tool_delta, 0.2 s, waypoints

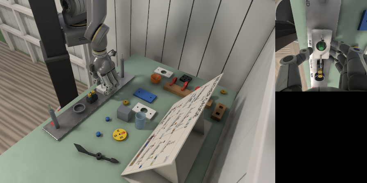R -140 618 712, 2 100 0, 81 -2 -58, 52, tips 0 -38 175, 30 37 178, 0 37 177, -30 37 178. Base. Camera 665, 3 68 74, 100 -4 0

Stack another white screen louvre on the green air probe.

R500500501500500500485t500520495i500490498m500489498r500489498 B500500500
